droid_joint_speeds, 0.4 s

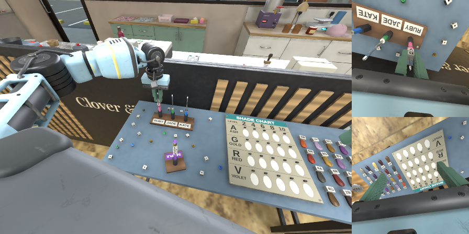R joints 130 57 -83 114 -69 108 -120, 399 -280 1180, 0 0 -100, 0 100 0, 110. L joints 109 43 -93 81 -89 87 -129, 564 295 987, 0 0 -100, -24 97 0, 14. Torso joints 468. Base. Head 22 47. Camera 146 30 1387, 63 26 -73, 38 -92 0

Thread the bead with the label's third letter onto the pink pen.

[0.00, 0.00, 0.00, 0.00, 0.00, 0.00, 0.00, 0.00, -0.02, 0.00, -0.01, -0.01, -0.01, -0.02, 0.00, 0.72, 0.000, 0.000, 0.000, 0.000, 0.00, 0.00]
